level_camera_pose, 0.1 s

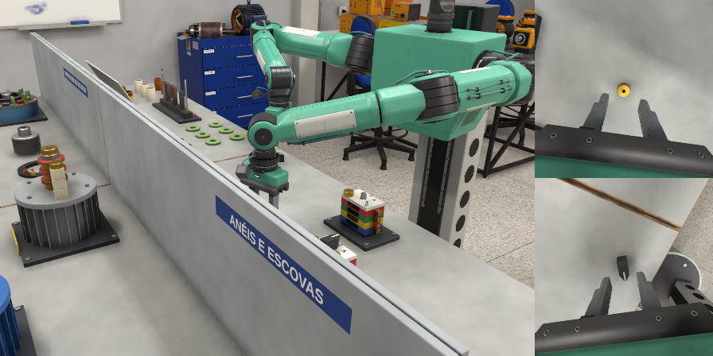R 40 552 1553, 0 100 -1, 45 1 89, 38. L -5 560 1054, 0 100 0, -76 0 65, 44. Base. Camera 622, 0 40 91, 100 -1 0
R510638638500600499545501589038 L499640514500600500424500565044 B500500500

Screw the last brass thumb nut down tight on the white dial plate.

R510639638500600500545500589038 L499641513500600500424500565045
